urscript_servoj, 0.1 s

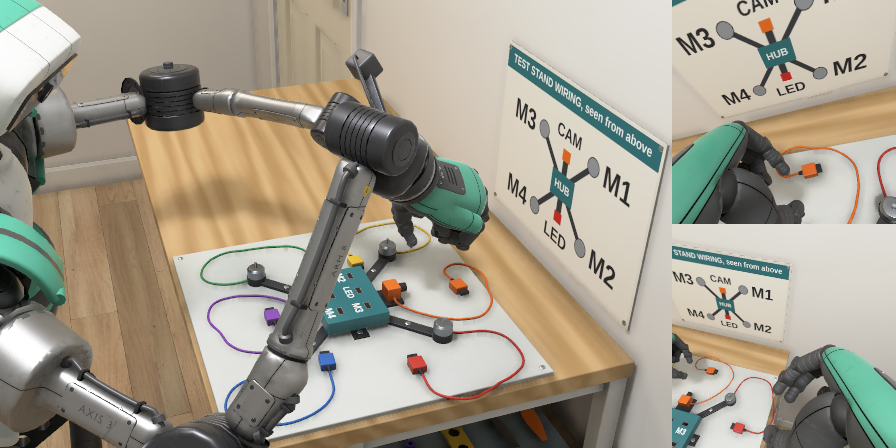R joints 75 47 -14 100 72 -102 46, 549 -252 295, 0 50 -87, 100 -8 -4, 31, tips 15 24 124, 24 70 125, 6 70 125, -10 40 66, -21 39 60. L joints 98 22 -80 83 -129 77 -95, 661 7 111, 10 -26 -96, -95 -30 -1, 17, tips 15 -25 124, 15 -69 125, 6 -44 75, -10 -40 66, -22 -39 60. Torso joints 178. Base. Camera 211 -981 779, 26 82 -52, 95 -31 0
servoj([1.3147, 0.8212, -0.2452, 1.7504, 1.2636, -1.7761, 0.8085]) # right
rq_move(173) # right
set_thumb([0.015, 0.024, 0.124]) # right
set_index([0.024, 0.070, 0.125]) # right
set_middle([0.006, 0.070, 0.125]) # right
set_ring([-0.010, 0.040, 0.066]) # right
set_little([-0.021, 0.039, 0.060]) # right
servoj([1.7151, 0.3921, -1.3897, 1.4505, -2.2531, 1.3387, -1.6662]) # left
rq_move(211) # left
set_thumb([0.015, -0.025, 0.124]) # left
set_index([0.015, -0.069, 0.125]) # left
set_middle([0.006, -0.044, 0.075]) # left
set_ring([-0.010, -0.040, 0.066]) # left
set_little([-0.022, -0.039, 0.060]) # left
set_torso([0.178])
set_base([0.000, 0.000, 0.0000])

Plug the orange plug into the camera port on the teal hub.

servoj([1.4170, 0.8133, -0.4071, 1.6605, 1.3099, -1.7955, 0.7059]) # right
rq_move(172) # right
set_index([0.024, 0.070, 0.126]) # right
set_ring([-0.010, 0.041, 0.066]) # right
servoj([1.7236, 0.2573, -1.4564, 1.2322, -2.2577, 1.3130, -1.8284]) # left
set_thumb([0.015, -0.024, 0.124]) # left
set_middle([0.006, -0.043, 0.075]) # left
set_ring([-0.010, -0.040, 0.067]) # left
set_little([-0.021, -0.039, 0.060]) # left
set_base([0.000, 0.000, -0.0003])
